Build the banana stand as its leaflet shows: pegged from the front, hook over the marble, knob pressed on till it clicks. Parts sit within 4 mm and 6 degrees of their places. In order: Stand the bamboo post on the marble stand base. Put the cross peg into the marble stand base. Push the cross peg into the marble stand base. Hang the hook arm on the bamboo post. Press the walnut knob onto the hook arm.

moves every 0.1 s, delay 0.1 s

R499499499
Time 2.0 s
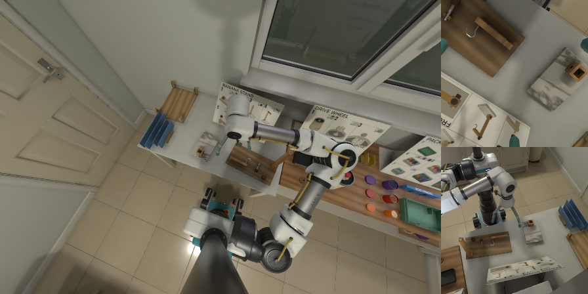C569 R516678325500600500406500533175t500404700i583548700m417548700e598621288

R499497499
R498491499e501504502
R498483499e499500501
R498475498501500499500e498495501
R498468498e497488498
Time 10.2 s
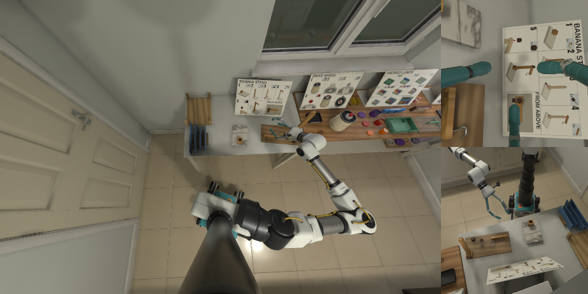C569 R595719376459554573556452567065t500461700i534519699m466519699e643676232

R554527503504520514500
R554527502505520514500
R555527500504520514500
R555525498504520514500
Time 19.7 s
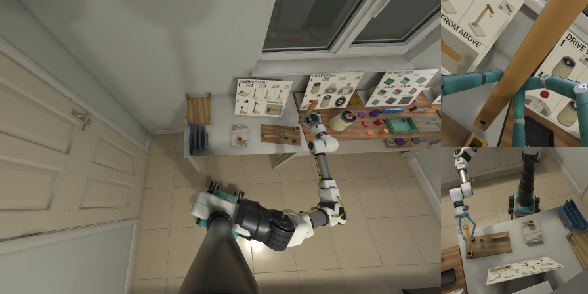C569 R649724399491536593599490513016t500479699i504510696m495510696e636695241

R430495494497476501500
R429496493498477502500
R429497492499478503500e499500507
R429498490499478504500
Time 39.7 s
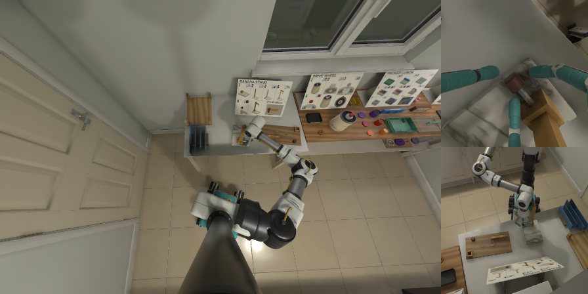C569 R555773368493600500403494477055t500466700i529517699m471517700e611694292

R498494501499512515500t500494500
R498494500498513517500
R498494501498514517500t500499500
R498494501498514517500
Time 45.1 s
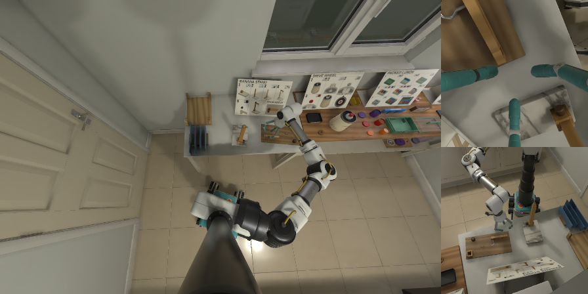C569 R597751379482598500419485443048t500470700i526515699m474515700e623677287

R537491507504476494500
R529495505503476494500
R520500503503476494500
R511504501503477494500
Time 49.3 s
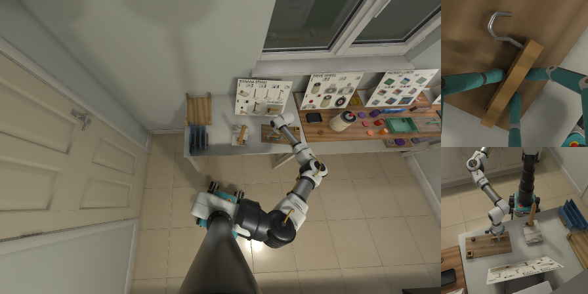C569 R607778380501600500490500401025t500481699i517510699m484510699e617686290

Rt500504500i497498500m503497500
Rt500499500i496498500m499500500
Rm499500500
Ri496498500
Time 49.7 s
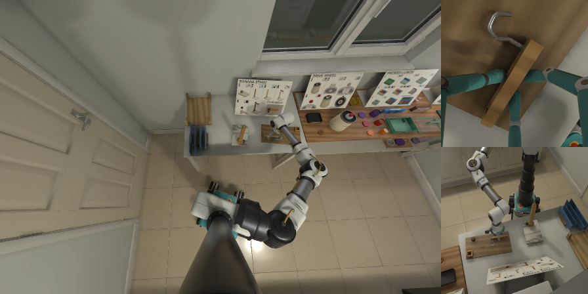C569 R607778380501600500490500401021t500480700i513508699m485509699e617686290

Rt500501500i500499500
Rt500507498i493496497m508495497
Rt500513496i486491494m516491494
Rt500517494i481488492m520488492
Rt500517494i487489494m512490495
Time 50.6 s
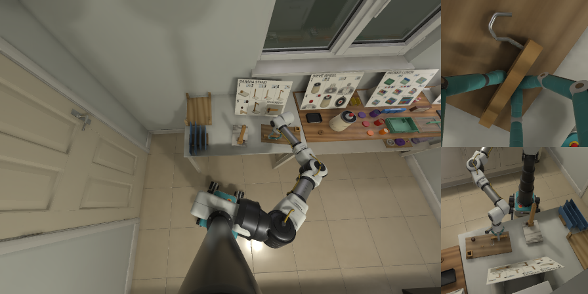C569 R607779380501600500490500401009t500483699i504506697m495506697e617686290

Ri493486495m507487496
hold
R499494500
R499485500t500518494i493485495m505487496
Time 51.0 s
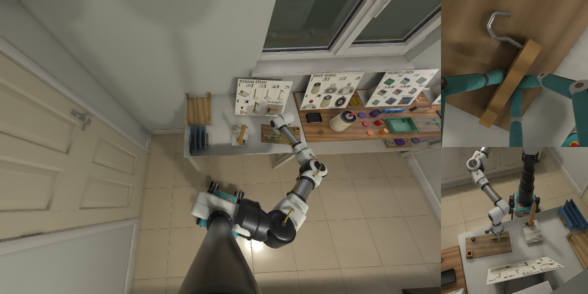C569 R607778380501600500490500401009t500482699i505505697m495505697e617686290

R499475500
R498467499i494485495
R498466499
R498471499t500519494i495485496m504487496
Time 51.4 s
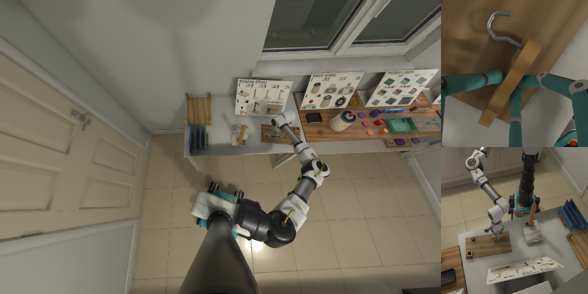C569 R607771380501600501490501401009t500482699i505505697m495505697e619683289

R499479499
R499488499
Ri496485496m503487497
hold
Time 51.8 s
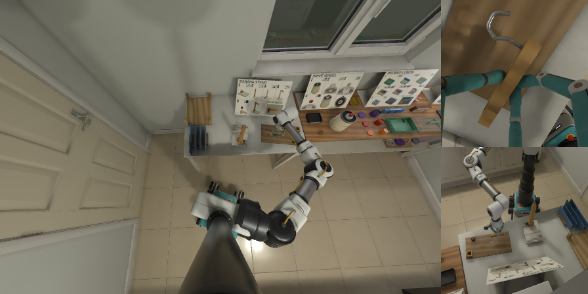C569 R607765380501600501490501401009t500481699i505505697m494505697e620681289

hold
R499496500501503502500i497485496m502486497
R498492500502507504500
R498488500503513507500
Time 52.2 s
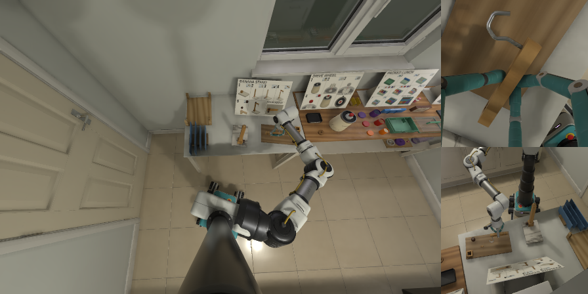C569 R607764380500600501489501401009t500481699i505504697m494504697e621681288

R496484500504517509500e510498488
R495482502505520511500e512496486
R493479503505521512500
R491478505505521512500
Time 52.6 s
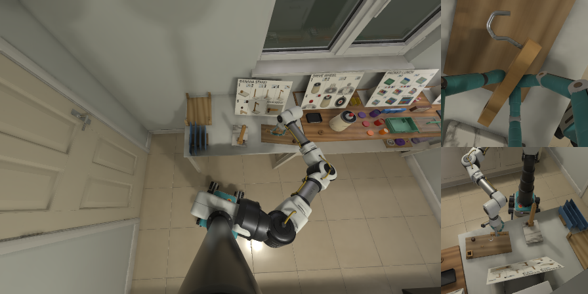C569 R605760381490599507470503405009t500481699i505504697m494504697e624680284

R489476505505521513500
R487476506504521513500
R486474507504522513500
R484473508504522513500
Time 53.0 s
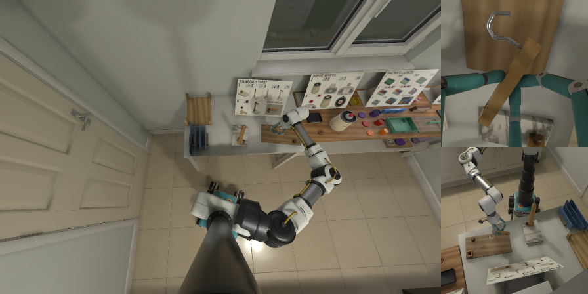C569 R600751384477596517445502417009t500481699i505504697m494504697e627680280

R482472509503521513500t500521493
R481471509503521513500
R479471509503521513500
R478471509503521514500
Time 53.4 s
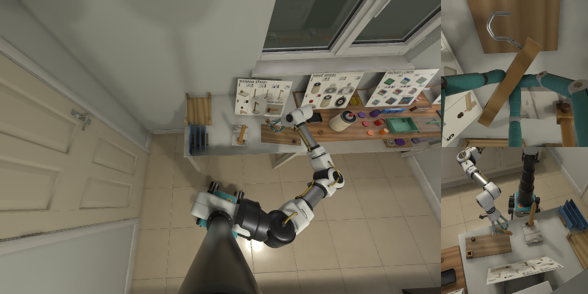C569 R595743388470592525428496430009t500481699i505504697m494504698e629680277

R477470509503521514500
R476469509503521514500
R474469510502521513500
R473469509502521513500
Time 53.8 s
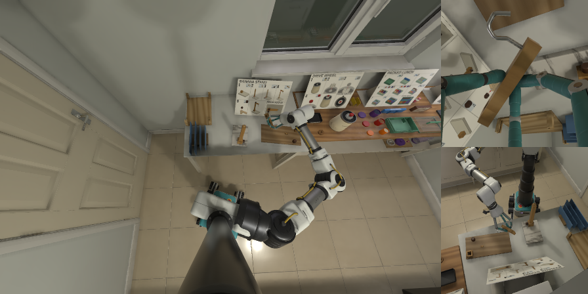C569 R587733392464586537415486449009t500481699i505504697m494504698e630681275

R472469509502521514500e502501496
R472469508502521514500e502501495
R471468507503521514500
R470468507503521514500
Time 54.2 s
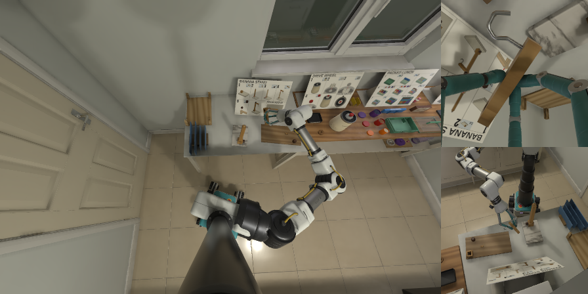C569 R578723396461579547408473471009t500481699i505504697m494504698e631681274

R469468506503521514500
R468468506502521514500
R467469504502521514500i497486496m501487497
R466469504503521514500
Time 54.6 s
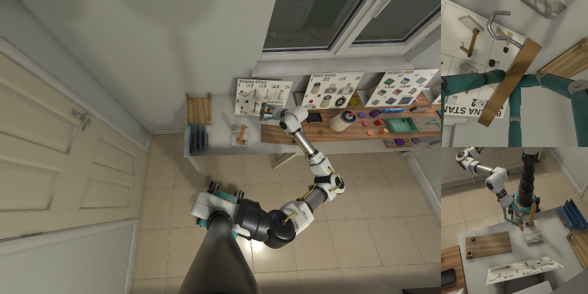C569 R568712399463571560410457495009t500481699i505504697m494504698e630684274

R466469502503521514500
R466470501503521514500
R465470499503521514500
R464471497504521514500
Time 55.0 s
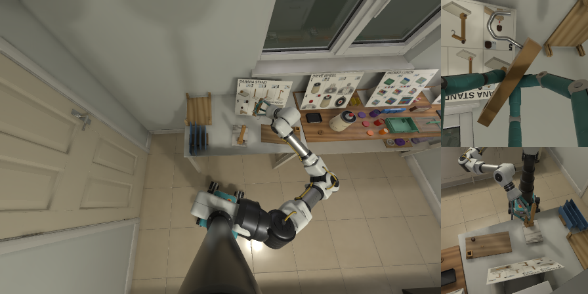C569 R559703400467564569417445511009t500481699i505505697m494504698e626688277

R464471495504520514500
R464473492505520514500
R464474489505520514500
R463476485506521514500
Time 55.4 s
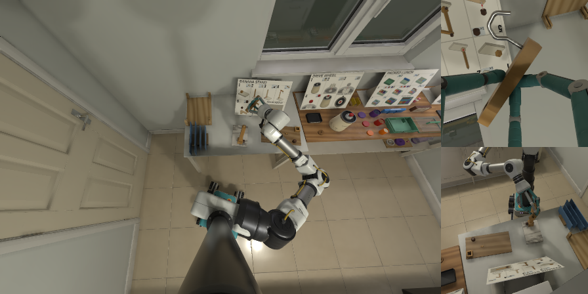C569 R548693399475557578431432526009t500481699i505505697m494504698e618695283

R463477482506521514500
R463481477507521513500
R465484472509520513500
R467489466510519513500e463531508
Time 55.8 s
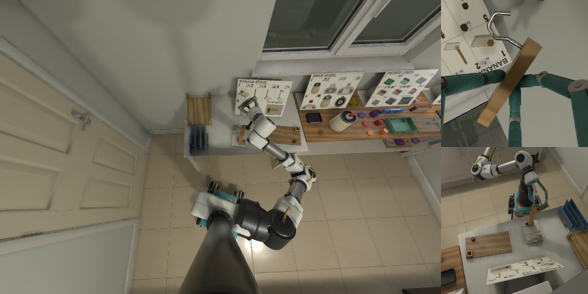C569 R537686394486548587450421536009t500481699i505505697m494504698e606704289

R470495460512519513500e463534501
R474502455513518513500e466538492
R479510452515517513500e470542480
R485519453516514513500
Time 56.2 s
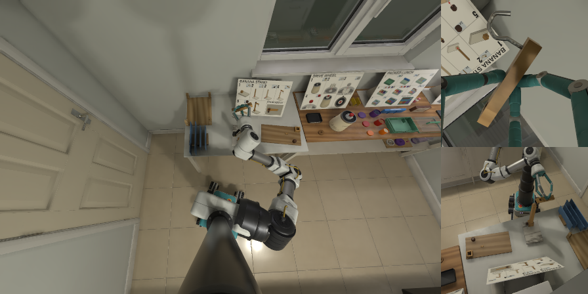C569 R529684382499535594470410533009t500481699i505505697m494504698e595716288

R490526457517512513500
R495531468517510515500
R498534479517508515500e504530446
R499534494513505512500
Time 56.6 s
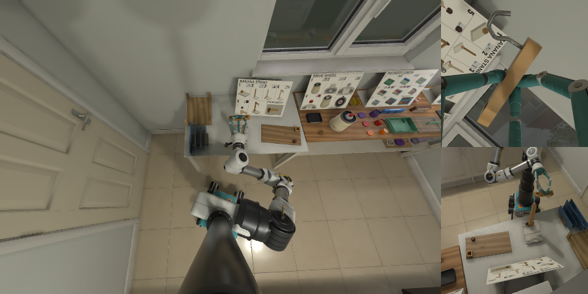C569 R528693369509516598492402516009t500481699i505505697m494504698e592729272

R500533506509502508500
R499526510
R500517509
R499508505
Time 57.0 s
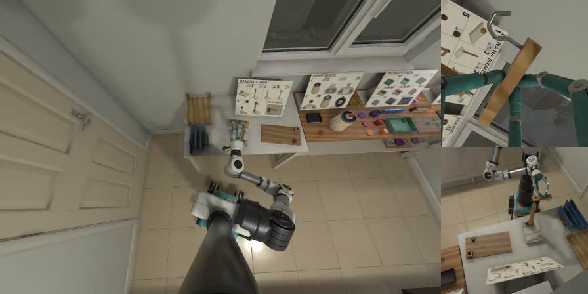C569 R528701371510509599499400509009t500481699i505504697m494504698e594732264

hold
hold
hold
R499501499501500500500
R499504499503501499500
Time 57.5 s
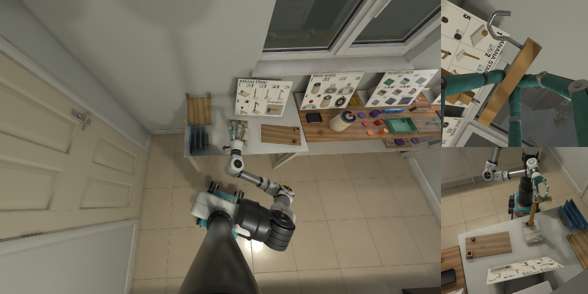C569 R528703372510509599499400509009t500481699i505504697m494504698e594732264

R499507499504501499500
R499509498504502498500
R499510499503501499500
R499511499
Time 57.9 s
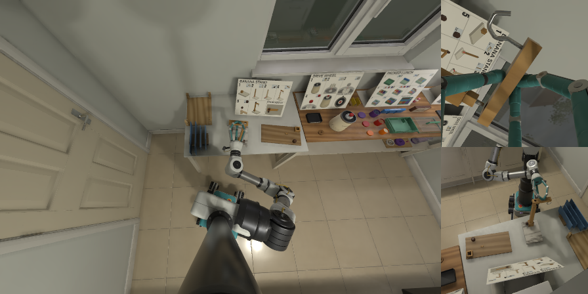C569 R528705371511505599498400505009t500481699i505504697m494504698e594733262

R499510499e505499496
R499509499
R498508499
R498509500
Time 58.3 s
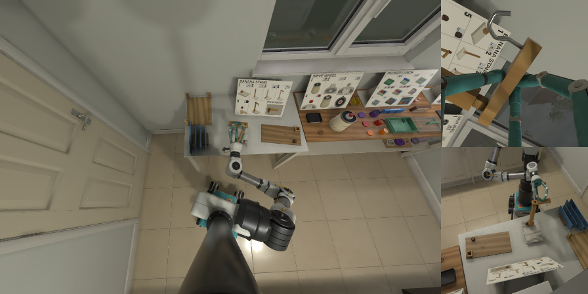C569 R528708371511504599498400504009t500481699i505504697m494504698e595733260

R498509499
R499508499
R499505499
hold
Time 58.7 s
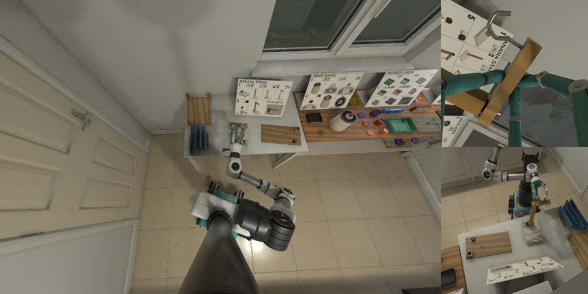C569 R528712371511504599498400504009t500481699i505504697m494504698e595733259

hold
hold
hold
hold
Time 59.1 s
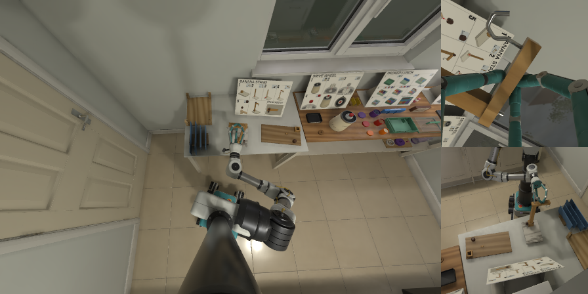C569 R528712371511504599498400504009t500481699i505504697m494504698e595733259

R499500500
hold
hold
Rt500518494i487491493m513491493
hold
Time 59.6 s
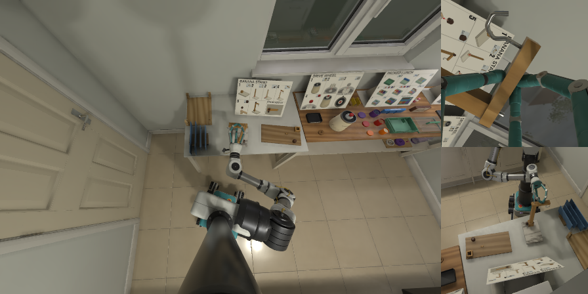C569 R528712372511504599498400504009t500481699i505504697m494505697e595733259

hold
R498499499t500509498i494494497m506495497
Rt500499500i500499500m500499500
Rt500498500i501500500m499500500
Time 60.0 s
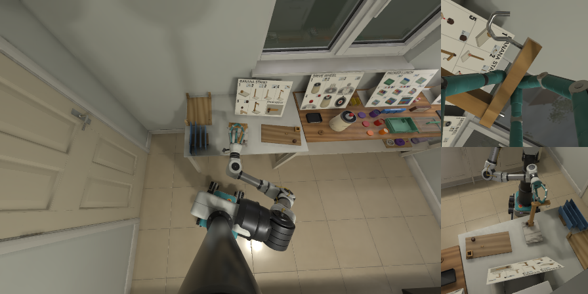C569 R528712371511504599498400504010t500481699i504506697m495506697e595733259

Rt500498500i502500500m498500500
Rt500499500i502500500m498500500
Rt500498500i503501500m497501500
Rt500492500i513506501m487506501
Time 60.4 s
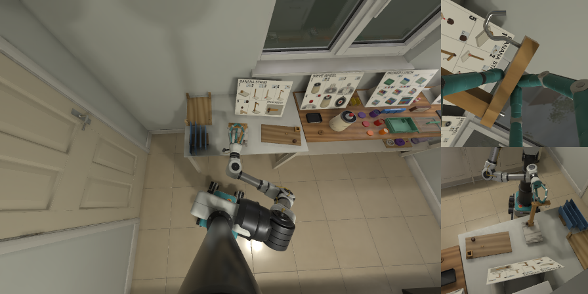C569 R528712371511504599498400504014t500478699i507506697m493506697e595734259

Rt500491500i514507502m486506502
Rt500496500i511505502
Rt500501500i505502501m495502501
R498499494t500504500
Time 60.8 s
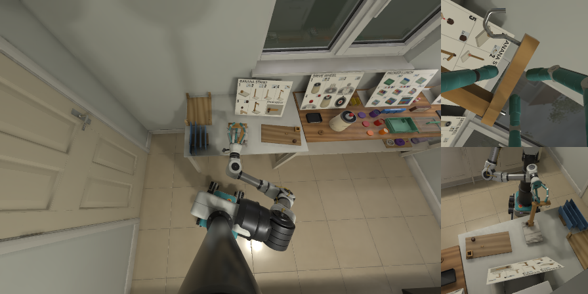C569 R528712371511504599498400504039t500470699i521513699m479512699e595734259

R497499484i502500500
R496498471i501500500e503503485
R494497461m499500500e504504480
R494497461e503504480
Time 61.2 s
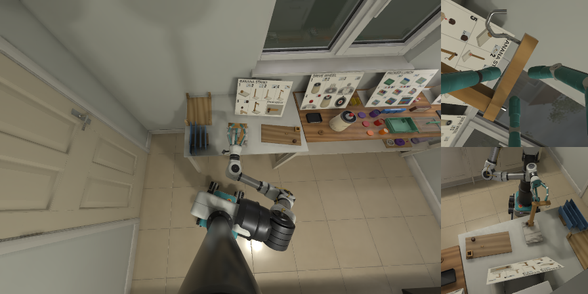C569 R528712366511504599498400504039t500474699i523513699m478513699e596735255

R495498468e502503483
R496499479
R498499489
R498499495
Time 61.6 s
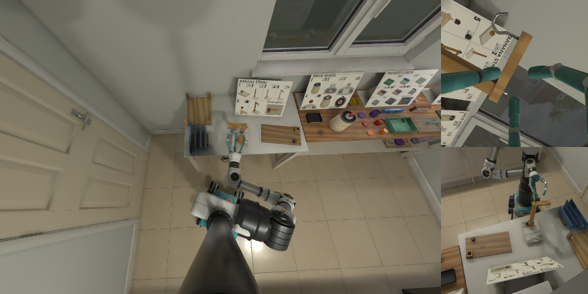C569 R527712356511504599498400504039t500474699i523513699m477513699e596736251

hold
hold
hold
R498498500499497502500t500497500i503502500m497502500
R496497500499493504500t500491500i508505500m493504500
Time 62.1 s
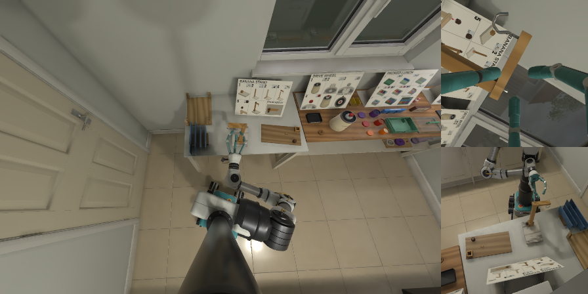C569 R526712355511504599498400504040t500474699i523513699m477513699e596736250

R492495501498487506500m493504500
R487493503498482508500
R479490505496479508500e532478503
R472486507496477508500e528477511
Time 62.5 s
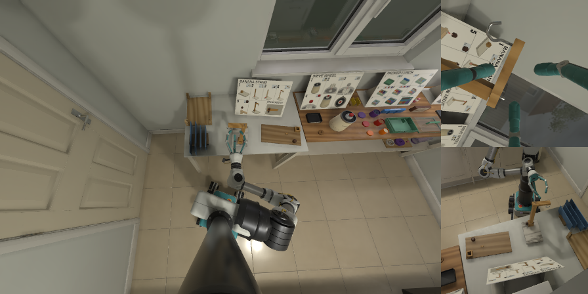C569 R523711356496506600504400506057t500465699i530518700m470517699e604731250

R464483510494477506500e522477522
R459480512493476504500e517476531
R454477514492477502500e512472544
R452474516491477499500
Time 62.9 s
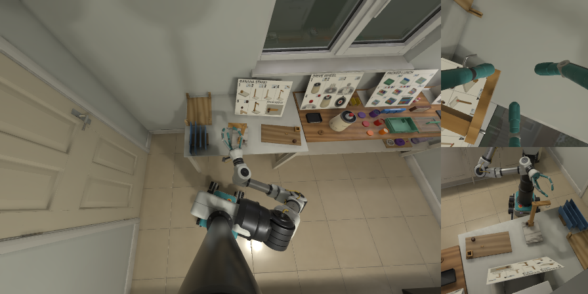C569 R510706360470512595508401515057t500465699i531518700m470517699e609724260

R453472519489479496500
R458471520486481493500
R468473520483485490500e505433572
R480476518481490488500e505424566
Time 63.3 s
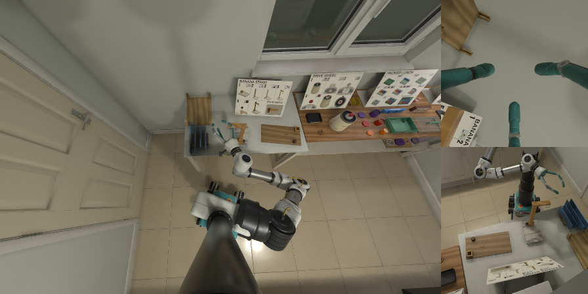C569 R494698366451524584500404528057t500465699i531518700m470517699e609709282

R493480515480495486500
R504484512479499486500
R514487510479503486500
R521491509478505487500
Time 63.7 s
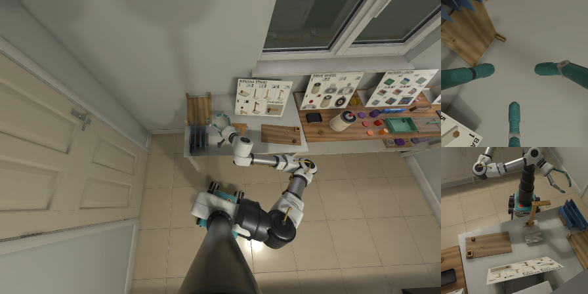C569 R492693370451549573485413548058t500465699i531518700m470517699e610685298

R525494508478507488500
R527496507478509488500
R529498505479510489500
R530499505479511490500
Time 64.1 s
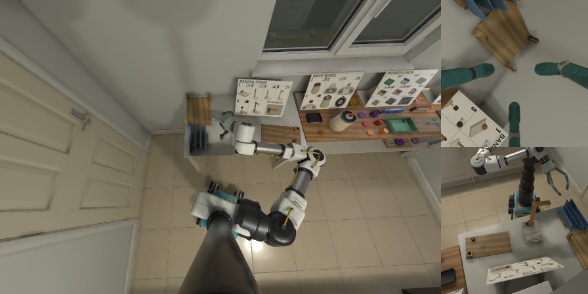C569 R502693372465571562479430568058t500465699i531518700m470517699e610669304

R530501504479511491500
R529501504479511491500
R528502504479512492500
R527502504480512492500
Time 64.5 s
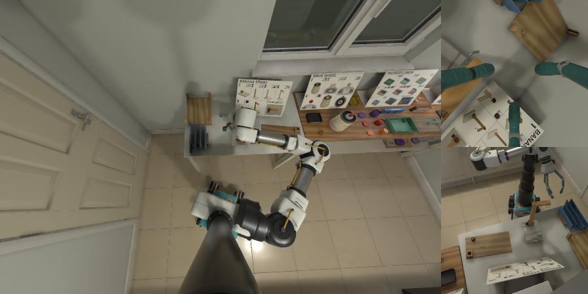C569 R513695373480586546482450585058t500465699i531518700m470517699e608659307

R524503504480513493500
R522504504480513493500
R519504504479513494500
R516505503479513495500e484478510
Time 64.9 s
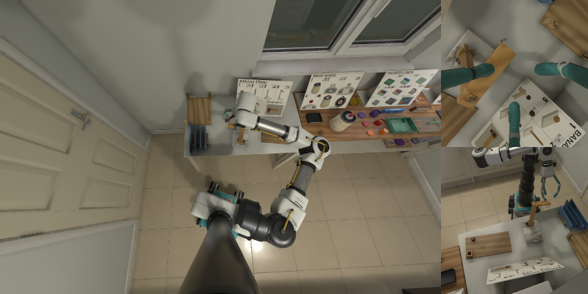C569 R523697373492596527492472596058t500465699i531518700m470517699e603654310

R512505503481512496500e484472509
R509504503483512496500e483475509
R505502502487509497500e486482507
R502501501490507498500e489487506
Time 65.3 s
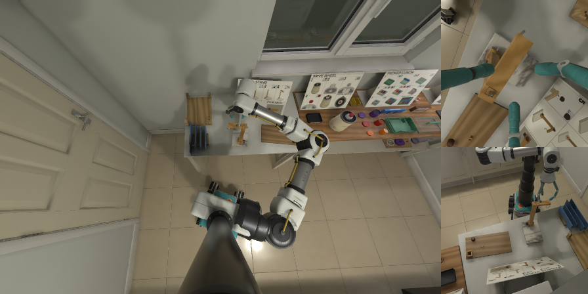C569 R527699373499600506505494600058t500465699i531518700m470517699e598646313

hold
R499499500
hold
hold
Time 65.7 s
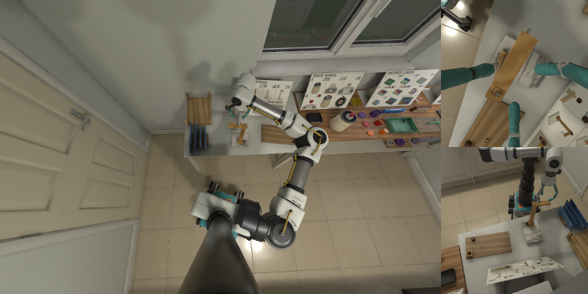C569 R528699373500600500509500600058t500465699i531518700m470517699e596643313

hold
R497509499501500497500
R495519499501500495500t500502500i498498500m502499500
R494530499501500494500t500504499i495497499m505497499
R495534500500500494500t500502500i498499500m502499500
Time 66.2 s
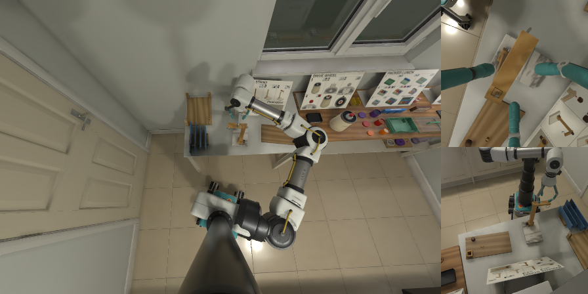C569 R528703373503600500510499600055t500466699i530517700m471517699e594645314

R497531499t500503500i496498500m504498500
R499522499t500500501i501501501m499501501
R499513499
R500505499501500500500i502501500
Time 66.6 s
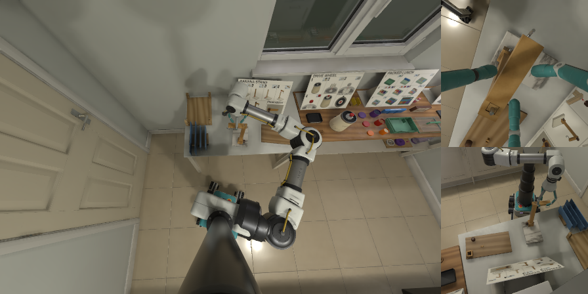C569 R528713373508600500509499600050t500468700i527516700m473516700e593650315

R499501499
Rt500503500i497498500m503498500
Rt500506500i496497500m505497500
Ri496497500
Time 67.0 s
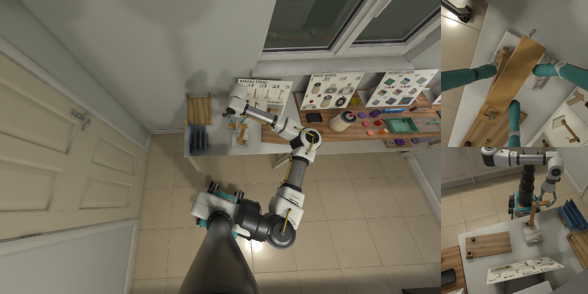C569 R528713373507600501509498600048t500470700i527515700m474515700e594650315

Rt500506500i495497500m505497500
Rt500501500i498499500m501499500
Rt500505498i494497498m506496498
Rt500509497i490493496m511493496
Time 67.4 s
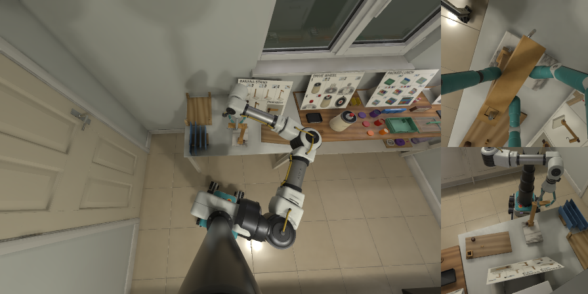C569 R528713373507600501509499600039t500474700i522513700m478513700e594650315

Rt500511497i490493496m511493496
Rt500511497i493493498
Ri498493499m502493499
Rt500510498i500493500m499492500
